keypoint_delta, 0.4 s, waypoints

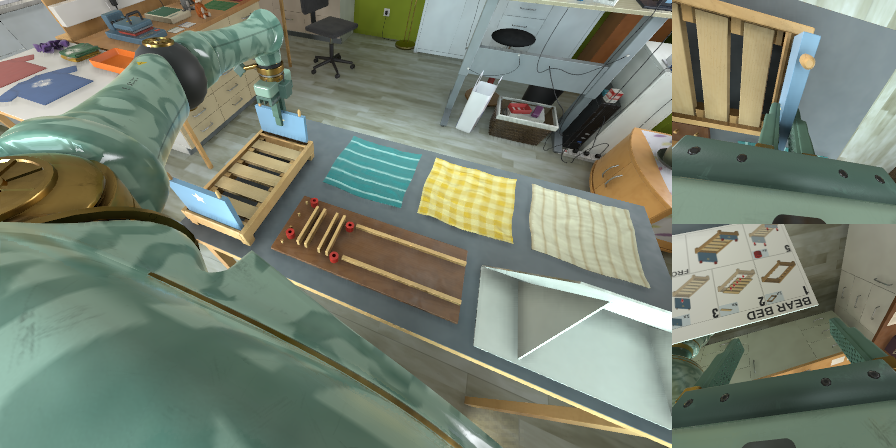R 605 159 20, 10 94 -32, 93 -20 -31, 110. L -165 419 660, 0 100 0, 40 0 92, 11. Base. Head 37 56. Camera 544, 0 83 56, 100 0 0

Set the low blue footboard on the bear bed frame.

R500500500499499499499499499 L500505500495500490504500511 B500500500 E499500
